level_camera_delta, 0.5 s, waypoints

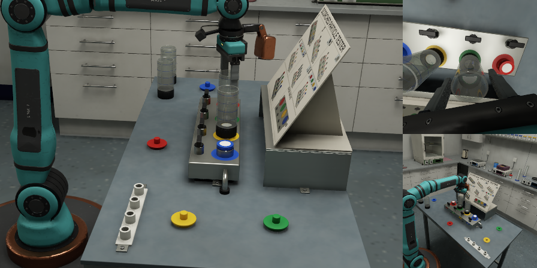R 91 570 1518, 0 100 0, -28 0 96, 71. Base. Camera 753, 1 44 90, 100 -2 0

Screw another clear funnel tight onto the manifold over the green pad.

R500500500500361500500 B500500500
